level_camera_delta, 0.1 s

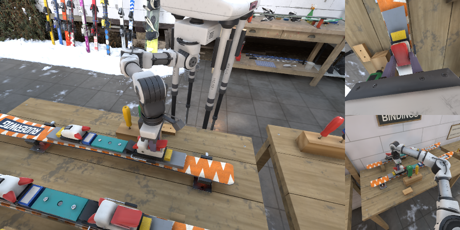R -48 452 345, 0 100 0, -22 0 -98, 35. Base. Camera 604, 2 67 74, 100 -3 0

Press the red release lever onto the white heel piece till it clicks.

R500498500500500501465 B500500500
